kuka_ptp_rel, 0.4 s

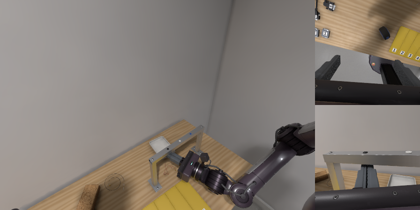R joints 14 38 -81 98 68 -7 33, 498 -116 151, 99 15 5, 15 -99 0, 1. L joints -23 129 27 115 -71 31 138, 423 321 344, 0 0 -100, 0 -100 0, 110. Torso joints 811. Base. Camera 245 194 671, 59 -60 -55, -73 -68 -4

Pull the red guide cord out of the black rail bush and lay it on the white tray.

R: PTP_REL {A1 -0.21, A2 -0.17, A3 0.29, A4 0.09, A5 0.14, A6 -0.21, A7 -0.40}
R: GRIP(0.0)
L: PTP_REL {A1 -0.06, A2 0.10, A3 0.11, A4 0.05, A5 0.02, A6 0.02, A7 0.16}
